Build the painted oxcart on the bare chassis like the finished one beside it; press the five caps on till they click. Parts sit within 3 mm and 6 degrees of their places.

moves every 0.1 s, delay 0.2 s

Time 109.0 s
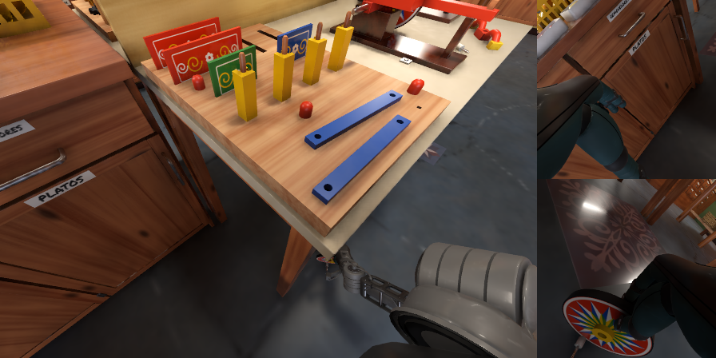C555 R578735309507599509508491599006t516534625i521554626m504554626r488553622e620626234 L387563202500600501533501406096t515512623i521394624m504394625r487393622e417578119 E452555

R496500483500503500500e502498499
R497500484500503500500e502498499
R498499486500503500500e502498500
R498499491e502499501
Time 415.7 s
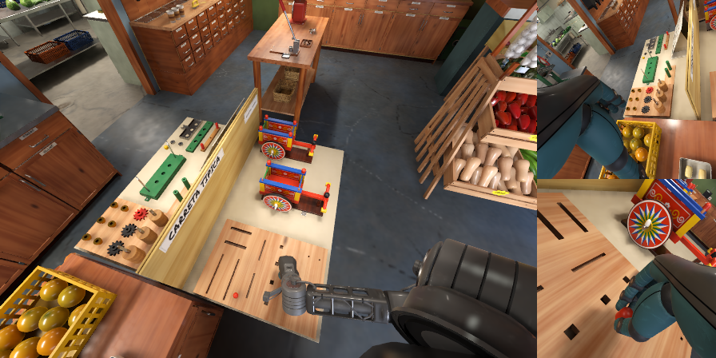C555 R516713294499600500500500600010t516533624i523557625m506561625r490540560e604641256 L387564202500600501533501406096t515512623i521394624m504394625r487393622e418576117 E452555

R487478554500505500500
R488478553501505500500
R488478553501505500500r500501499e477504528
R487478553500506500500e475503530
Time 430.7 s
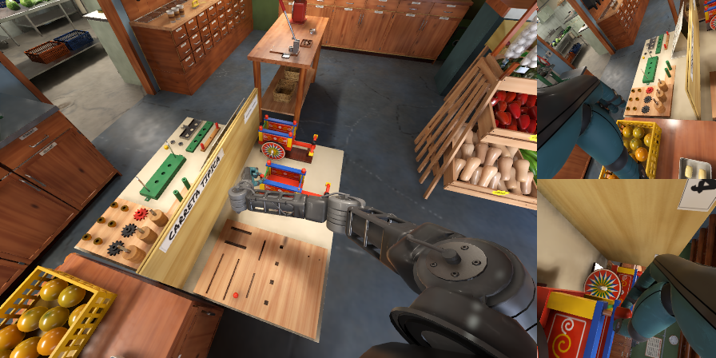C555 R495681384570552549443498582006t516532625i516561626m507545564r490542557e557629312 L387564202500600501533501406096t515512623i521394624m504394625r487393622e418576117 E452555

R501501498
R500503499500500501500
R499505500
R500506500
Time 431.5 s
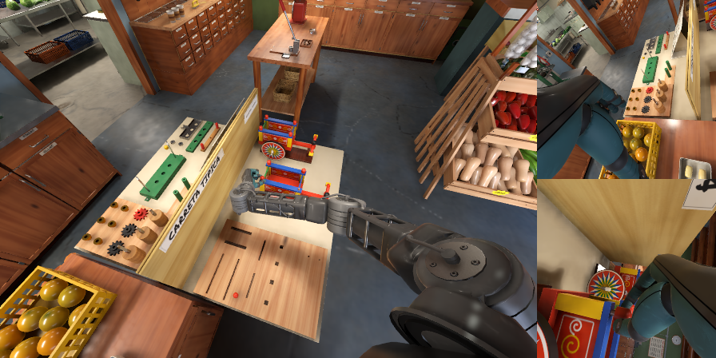C555 R495684383569554549443497582006t516532625i516561626m507545565r490542558e557629311 L387564202500600501533501406096t515512623i521394624m504394625r487393622e418576117 E452555

hold
Rt501506498i501493498m500499501
Rt502508498i501492498
Rt502509497i501491497m500500499r500500499
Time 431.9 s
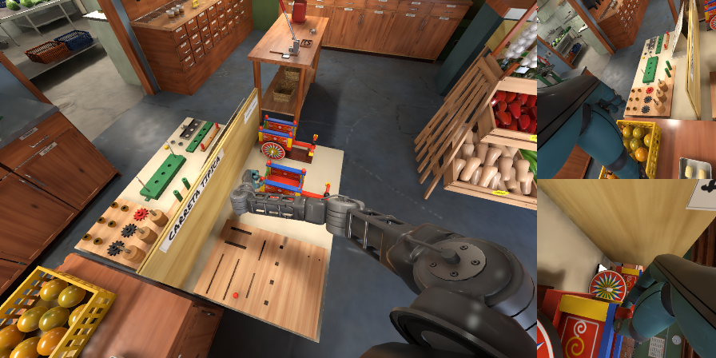C555 R495686383569554549444497582005t515532624i515561625m507544565r490542558e556630311 L387564202500600501533501406096t515512623i521394624m504394625r487393622e418576117 E452555

Rt501507498i501493498
Rt500502500i500498500m500501500r500500499
Rt500498500i500502500m500500501r500500501
Rt500496500i500503500r500500501
Rt500494500i500505500
Rt500494500i500506500m500498503r500499504
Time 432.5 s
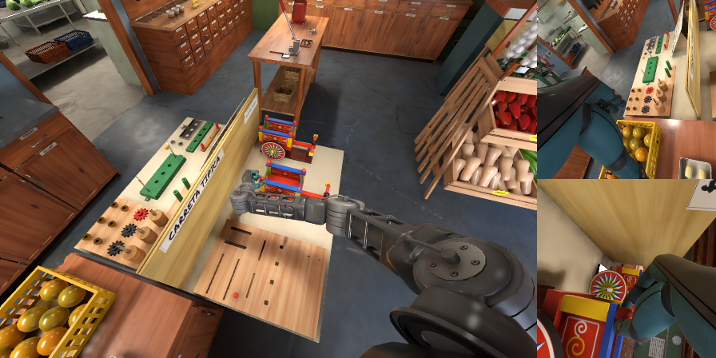C555 R495686383569554549443497582008t515531624i515563626m507545565r490542557e556630311 L387564202500600501533501406096t515512623i521394624m504394625r487393622e418576117 E452555

Rt500496500m500499505r500499505
Rm500500504r500498506
Rm500501504r500499504
Rm499501503r500499503
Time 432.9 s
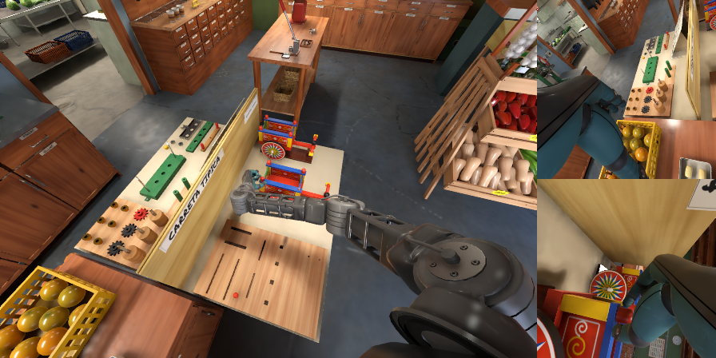C555 R495686383569554549443497582016t515525624i515569626m507543570r490541563e556630311 L387564202500600501533501406096t515512623i521394624m504394625r487393622e418576117 E452555

hold
Rm500500502
R499499500
R498495499m500500502e500497504
R496491497m500500501
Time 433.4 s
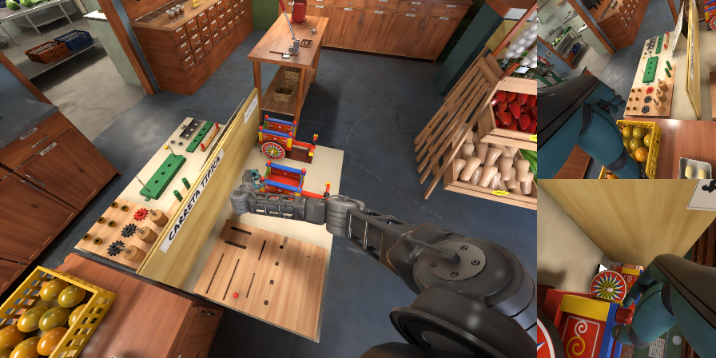C555 R495686383569554549443497582017t515524624i516569626m506544573r490540566e556630311 L387564202500600501533501406096t515512623i521394624m504394625r487393622e418576117 E452555

R496489497
R495490496
hold
R499498499
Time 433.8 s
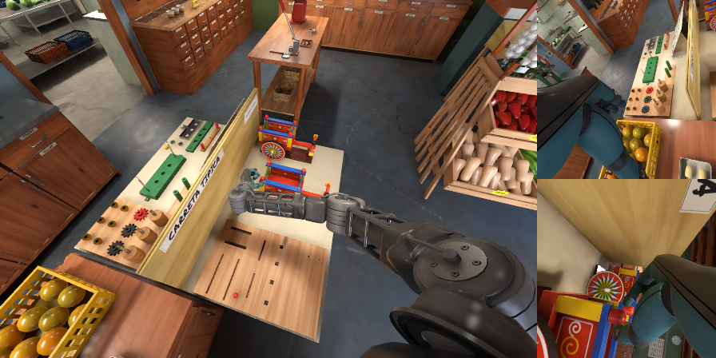C555 R493682382569554549443497582017t515524624i516569626m506544574r490540566e557629312 L387564202500600501533501406096t515512623i521394624m504394625r487393622e418576117 E452555

hold
R500500500
hold
Rt500496501i500506501m499500505
Rt500484502i500516501m499506525
Rt500472501i503526501m498531546
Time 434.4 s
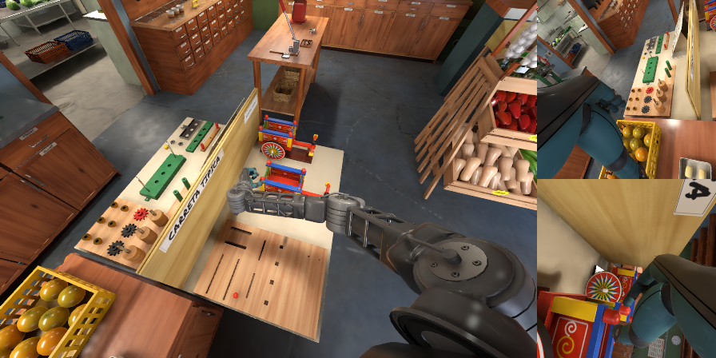C555 R493681382569554549444497582017t515524624i516569626m506544574r490540566e556629312 L387564202500600501533501406096t515512623i521394624m504394625r487393622e418576117 E452555

Rt500469498i506526499m502557544
Rt500478497i505516498m504553526
Ri503510497m499530505
Ri502505498m500515499
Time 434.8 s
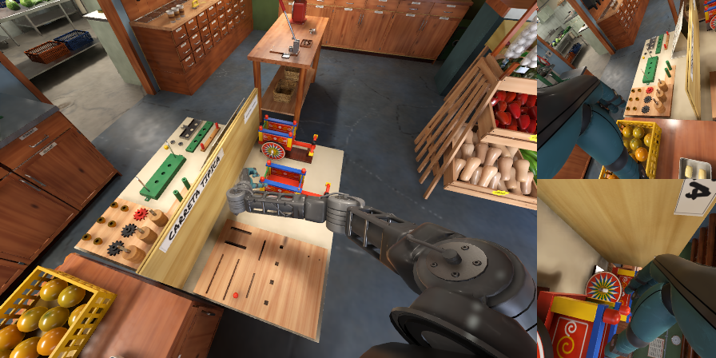C555 R493681382569554549444497582081t515495625i520599626m506583625r490540566e556629312 L387564202500600501533501406096t515512623i521394624m504394625r487393622e418576117 E452555

hold
hold
hold
hold
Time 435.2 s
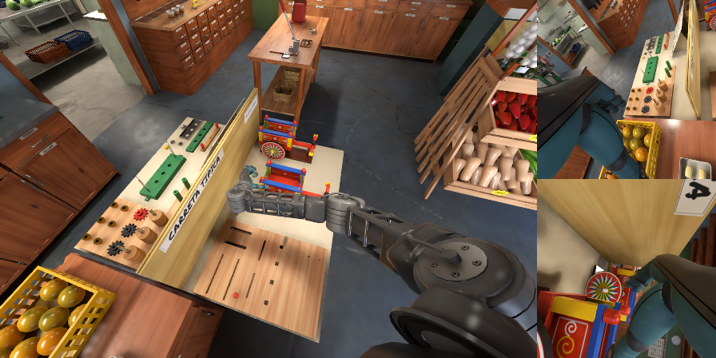C555 R493681382569554549444497582096t515488623i523601626m507606625r490540566e556629312 L387564202500600501533501406096t515512623i521394624m504394625r487393622e418576117 E452555

R500499499t500502500i501502499m500498500
R499493493499500502500t500516501i501491499m500487500
R497489484498499504500t500516501
R494498469496499505500t500514501i500493499m500487500
R491510455494499507500t500513500i500490499m500488500
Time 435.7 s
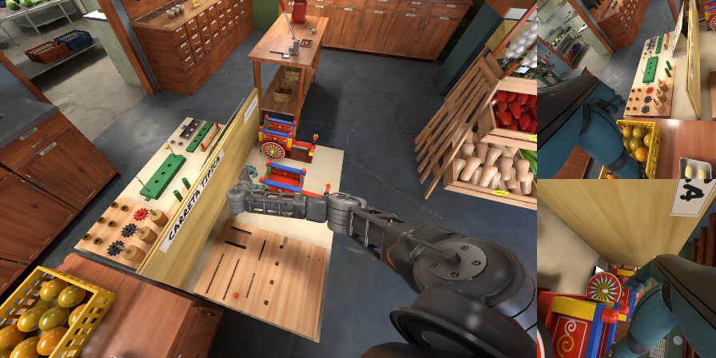C555 R492678378567557549443496582079t515501624i524593626m507596625r490540566e559629312 L387564202500600501533501406096t515512623i521394624m504394625r487393622e418576117 E452555

R490517447493499509500t500514500i500487500m500488500
R490517447492498510500i500488500m500488500
R490517447491498511500t500504500i500495500m500490500e510511485
R490517447491498512500t500502500i500495500m500495500
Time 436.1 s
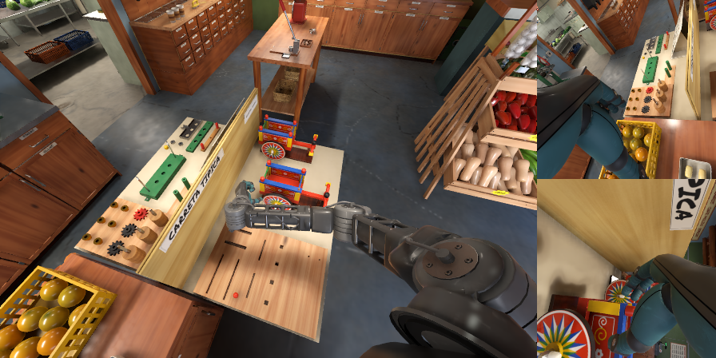C555 R488684360559567545442497581054t515514624i524582625m507584625r490540566e562633307 L387564202500600501533501406096t515512623i521394624m504394625r487393622e418576117 E452555

R490517447491498512500t500499500i500499500m499500500
R491518447490498512500t500504500i500497500m500499500r500500499
R491517448489498512500t500501500i500498500m500498500r500500501
R491517448489498512500t500504500r500501500
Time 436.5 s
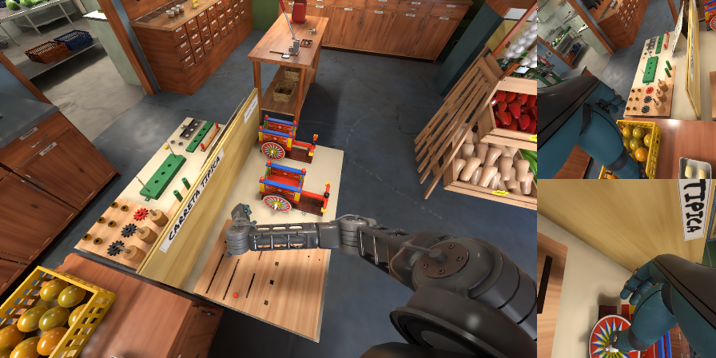C555 R482693333542584535439498579046t515517624i524577625m506578625r490540565e568640298 L387564202500600501533501406096t515512623i521394624m504394625r487393622e418576117 E452555

R490518448489498512500t500499500i499500500m500500501r500500501e510508482
R490518447490497513500t500499500i500499500m500499500e509507483
R490517448490497512500t500499500
R490518447490498511500m500499500
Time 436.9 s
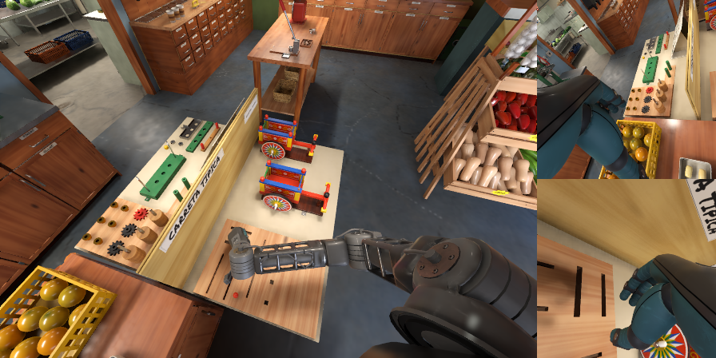C555 R478700313527594523437499578042t515519624i523576625m506576626r490540566e571643291 L387564201500600501533501406096t515512623i521394624m504394625r487393622e418576117 E452555

R490518448490498511500
R491519448491498510500
R491518451492498508500i500501500
R491518455493498507500e498505482
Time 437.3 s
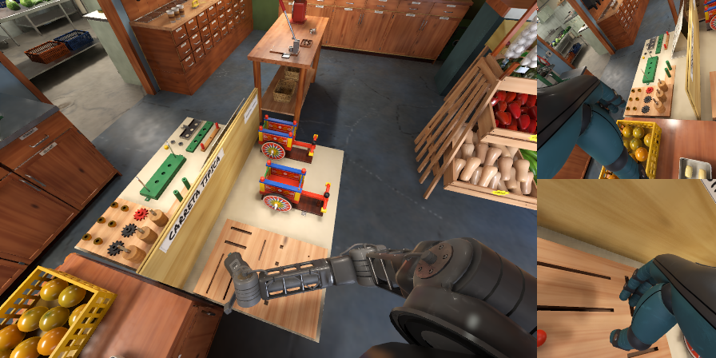C555 R473708289510599510434499575042t515518624i524575625m506575626r490540566e574646282 L387564202500600501533501406096t515512623i521394624m504394625r487393622e418576117 E452555

R494520470495499505500e497503489
R498521485497500503500
R499513496498500502500
hold
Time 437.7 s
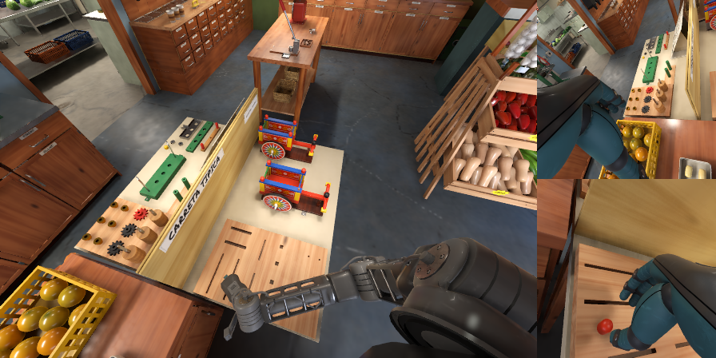C555 R470718272501600501433500574042t515518624i524576625m506575626r490540566e573648273 L387564202500600501533501406096t515512623i521394624m504394625r487393622e418576117 E452555

hold
hold
R501503499t500505500i500495500m500494500
R503508498
R503512498t500505500i500495500m500494500
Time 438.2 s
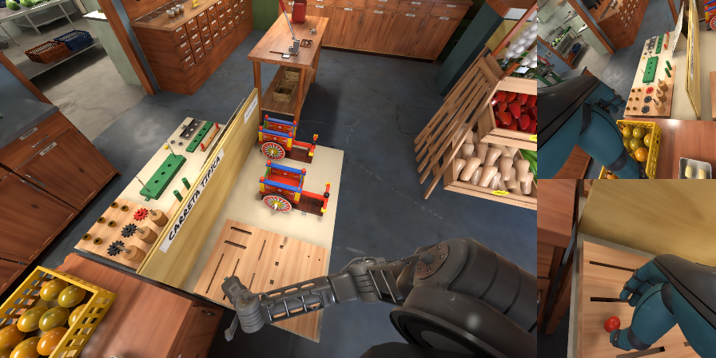C555 R470719272500600500433500574042t515518624i524576625m506575626r490540566e573648273 L387564201500600501533501406096t515512623i521394624m504394625r487393622e418576117 E452555

R501513499t500504500i500495500m500494500
R500510500t500504500i500495500m500494500
R500508500t500504500i500495500m500494500
R500505501t500505500i500495500m500494500
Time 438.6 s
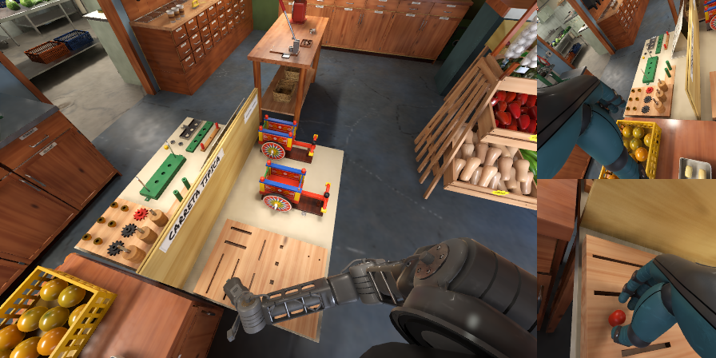C555 R470723271500600500433500574030t515524625i524570625m506568626r490540566e573649272 L387564202500600501533501406096t515512623i521394624m504394625r487393622e418576117 E452555

Rt500505500i500495500m500494500
R500501500t500505500i500495500m500494500
Rt500505500i500495500m500494500
Rt500501500i500495500
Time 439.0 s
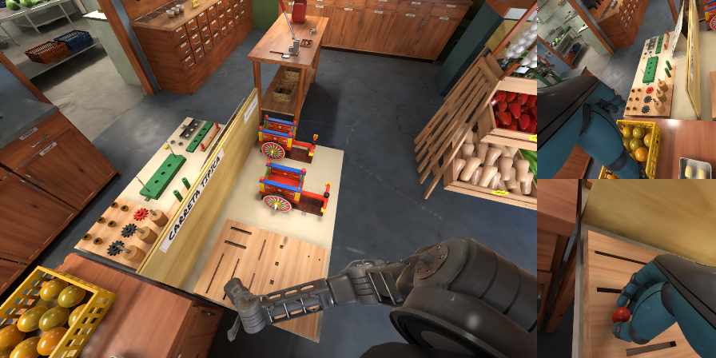C555 R470726272500600500433500574016t515530625i524563625m506559626r490540566e572649272 L387564202500600501533501406096t515512623i521394624m504394625r487393622e418576117 E452555

Rt500505498i499499499m500497498
Rt501511496i499496498m500497497r500500498
Rt502518494i498494497m499494496r500500497
R500498500i499491497
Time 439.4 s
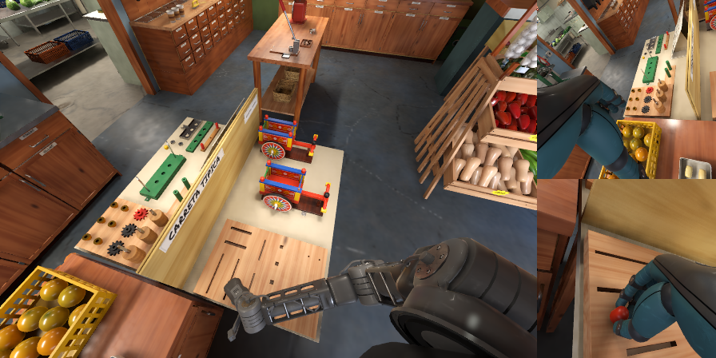C555 R471726271500600500433500574012t515531624i524560625m506555625r490540566e572649272 L387564202500600501533501406096t515512623i521394624m504394625r487393622e418576117 E452555

R501487503501501500500i498490497r500500497
R505477508501503500500i498488496m500498499r500500497
R515475521500506500500i497487496m500499500e518495513
R524478535500508500500r500500497
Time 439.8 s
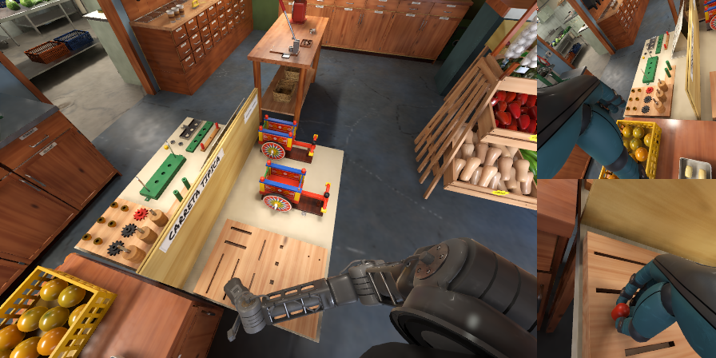C555 R471722272500600500434499575006t515535623i524562626m505551623r490540562e575649272 L387564201500600501533501406096t515512623i521394624m504394625r487393622e418576117 E452555

R529479544500510500500
R530480544500512500500r500501497
R531481545500513499500e525489516
R531481545500514499500e523488516
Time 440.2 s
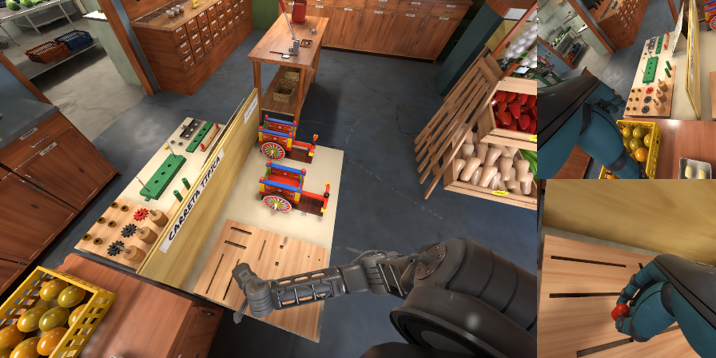C555 R480713285499600500442500582006t515535623i524562626m505551623r490540559e583646278 L387564202500600501533501406096t515512623i521394624m504394625r487393622e418576117 E452555

R530480545500514500500i498486495m501500500r500501498e522488514
R530480544500515500500e521487512
R531480545501515500500e518487512
R530480545501515500500r500501499e517487512
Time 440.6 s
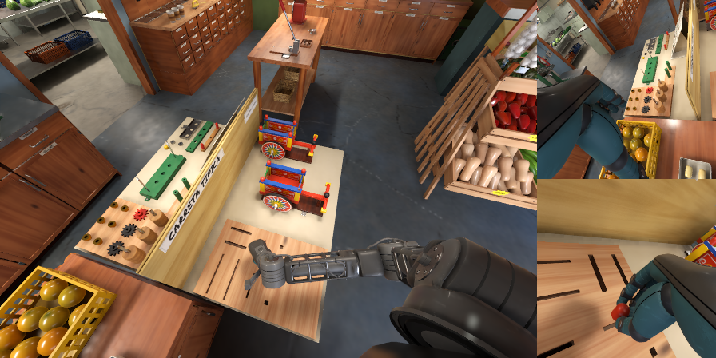C555 R495703307499600500462500593006t515535623i524562626m506551623r490542557e596639286 L387564202500600501533501406096t515512623i521394624m504394625r487393622e418576117 E452555

R530480545500516499500e515488511
R530480545500516499500e513488511
R530480545500515500500m500500501e513487511
R531480545500515500500e512487511
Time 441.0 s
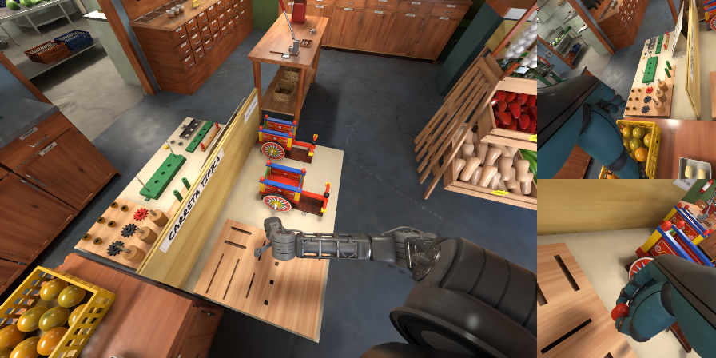C555 R508695327500600500485500599006t515535623i524562626m506551623r490543555e603634291 L387564202500600501533501406096t515512623i521394624m504394625r487393622e418576117 E452555

R531480545501515499500e510488510
R530481544501514499500e508488510
R530480544500513500500e508487511
R530480545500512500500
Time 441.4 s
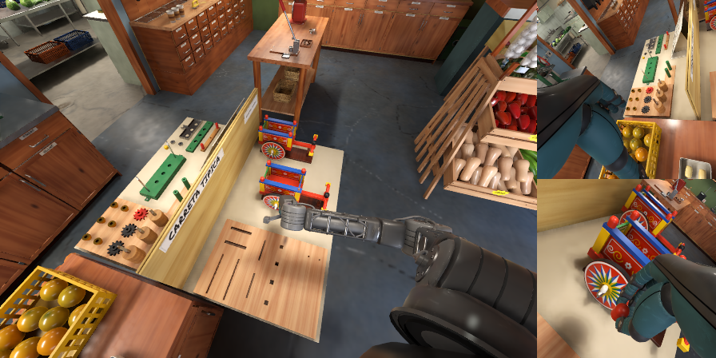C555 R521686346500600501508499600006t515535623i524562626m506551624r490543555e608628295 L387564202500600501533501406096t515512623i521394624m504394625r487393622e418576117 E452555

R529481543500511499500
R526485538500509499500
R518497527501506500500
R510509515501504500500
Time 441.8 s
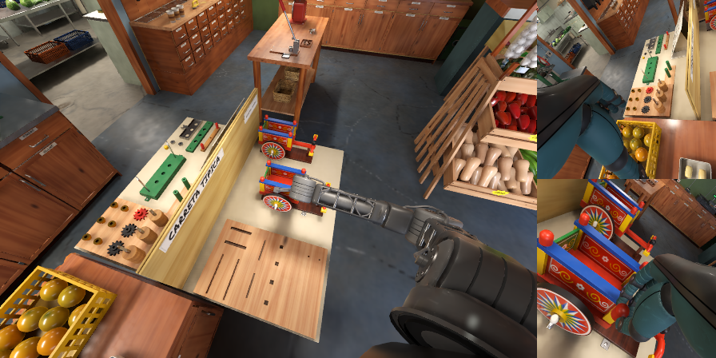C555 R534677365500600500525500597006t515535623i524562626m506551624r490543555e610623300 L387564202500600501533501406096t515512623i521394624m504394625r487393622e418576117 E452555

R504510505
Rt503513496i497485494m500501500
hold
hold
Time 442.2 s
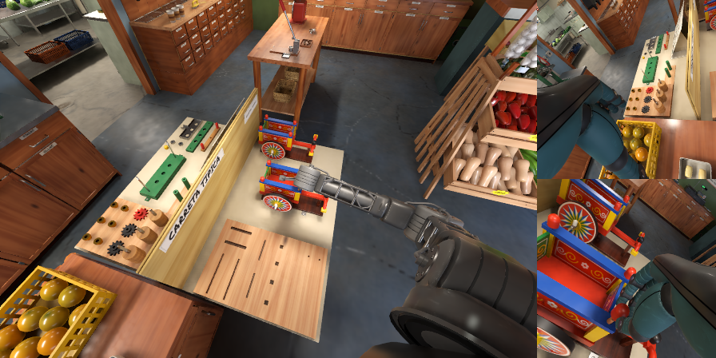C555 R538679371500600501530499595006t515535623i524562626m506551624r490543555e609624300 L387564202500600501533501406096t515512623i521394624m504394625r487393622e418576117 E452555

hold
R499502499499500500500
R499504499
R499505499499501499500
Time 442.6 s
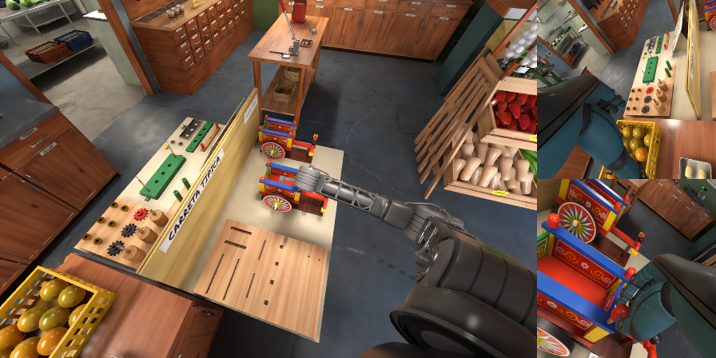C555 R538679371500600501530499595007t514535624i524561625m506552624r490543555e609624300 L387564202500600501533501406096t515512623i521394624m504394625r487393622e418576117 E452555

R499506499t504514496m500501501
R499506500
R500506500
R500505500
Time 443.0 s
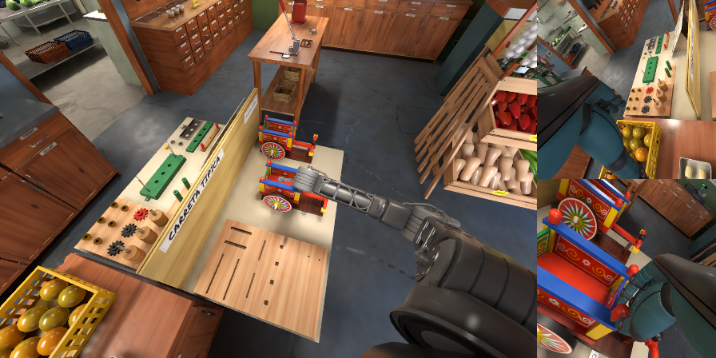C555 R537681371501600500531500595007t514535624i524561625m506552624r490543555e608625300 L387564202500600501533501406096t515512623i521394624m504394625r487393622e418576117 E452555

R500506500e501498501
R500506500e501498501
R500505500
hold
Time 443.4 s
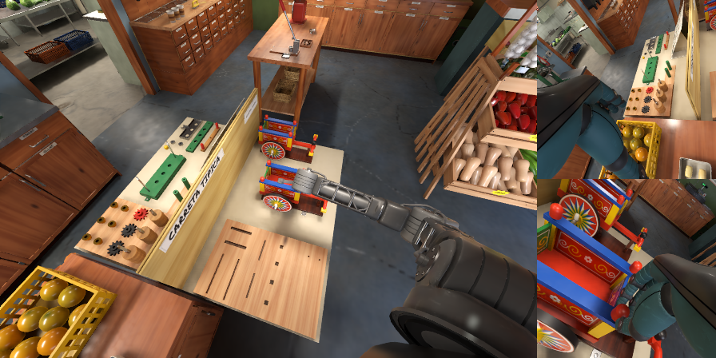C555 R538684371501600500531500595007t514535624i524561625m506553625r490543555e608625300 L387564201500600501533501406096t515512623i521394624m504394625r487393622e418576117 E452555

R500500500t505515495
hold
hold
hold
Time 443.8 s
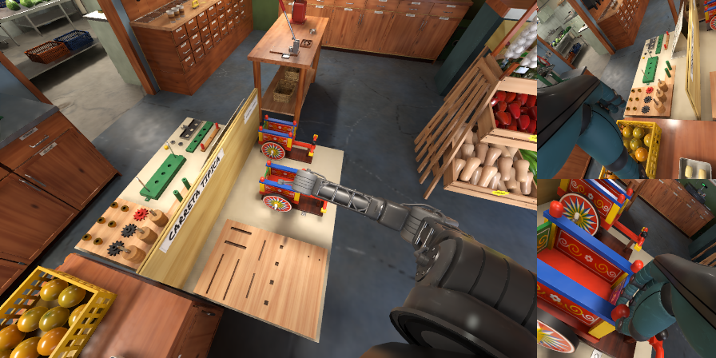C555 R538685371501600500531500595007t514534624i524560625m506553625r490543555e607625300 L387564202500600501533501406096t515512623i521394624m504394625r487393622e418577117 E452555

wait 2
Rt505514495i497487495
Rt502507498i499494498
Rt500499500i501500500
Rt500497500i500502500m500503500
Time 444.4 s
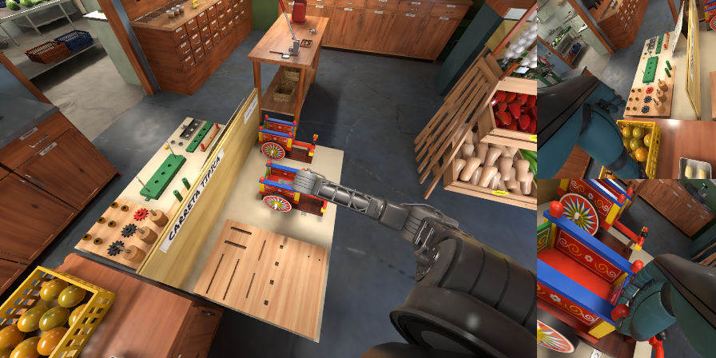C555 R538685371501600500531500595007t515534624i524561625m506553625r490543555e607625300 L387564202500600501533501406096t515512623i521394624m504394625r487393622e418577117 E452555

Rt500496500i500504500m500505500
Rt500491500i500509500m500517500r500499503
Ri499509500r500498506
Rt500495500i499503500m500510500r500497507
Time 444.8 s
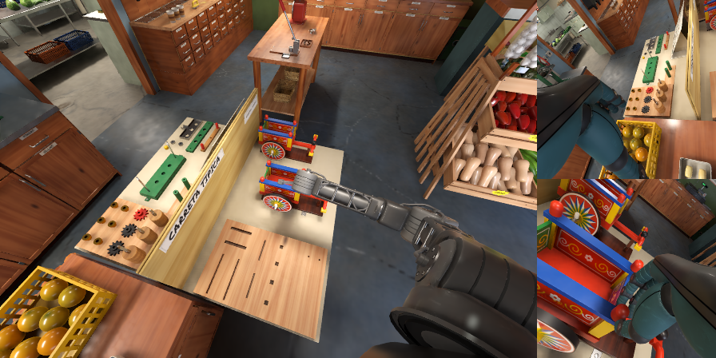C555 R538685371501600500531500595018t514529624i525566625m506559625r490543556e607625300 L387564202500600501533501406096t515512623i521394624m504394625r487393622e418577117 E452555

Rr500498506
Rr500500505
R500499500
R500493500
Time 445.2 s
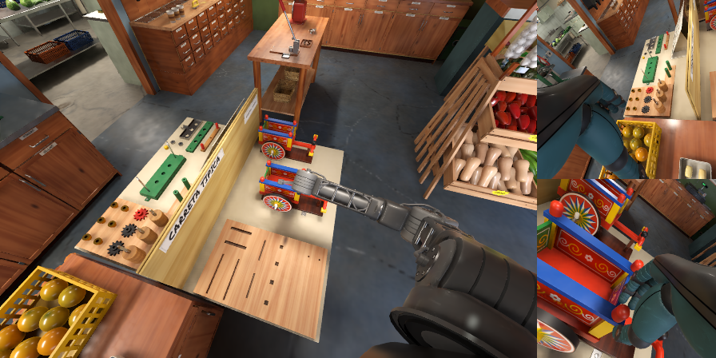C555 R538685371501600500531500595030t514524624i524569625m506569625r490540564e607625300 L387564202500600501533501406096t515512623i521394624m504394625r487393622e418577117 E452555

R500484500r500500501
R501478500
R501476500
R500483500
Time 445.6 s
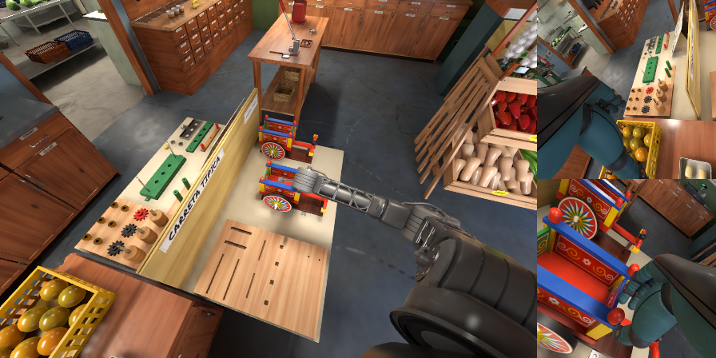C555 R538679371501600500531500595030t514524624i524569625m506569625r490540566e609624300 L387564202500600501533501406096t515512623i521394624m504394625r487393622e418577117 E452555

R500493500
hold
R500500500
hold
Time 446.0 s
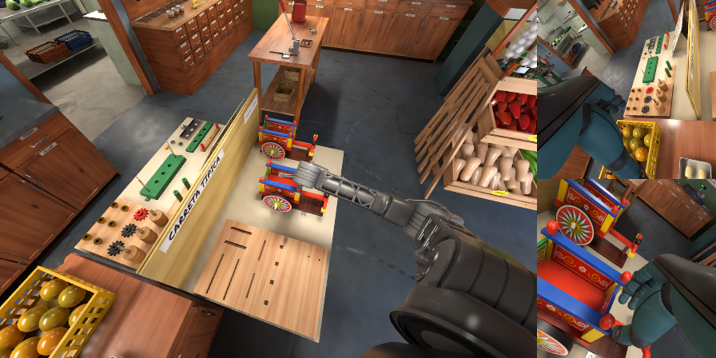C555 R538674371501600500531500595030t514524624i524569625m506569625r490540566e609623301 L387564202500600501533501406096t515512623i521394624m504394625r487393622e418577117 E452555

Rt507503501i501506501m500501501
Rt530517497i502525500m500512503r500499508
Rt548536484i503552490m500545501r498511537
Rt545553468i502559478m499563491r494555553
Rt519559457i500543478m498562480r493598526
Rt494549462i500522484m498539479r495589498
